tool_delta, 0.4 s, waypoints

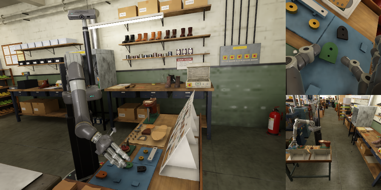R -131 509 771, 78 61 -17, 7 -35 -94, 115, tips 0 -41 176, 30 97 175, 0 97 175, -30 30 178. Base. Camera 1367, -1 21 98, 100 7 0

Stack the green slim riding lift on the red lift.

R486497510500500500499t500500500i500500500m500500500r500500500 B500500500
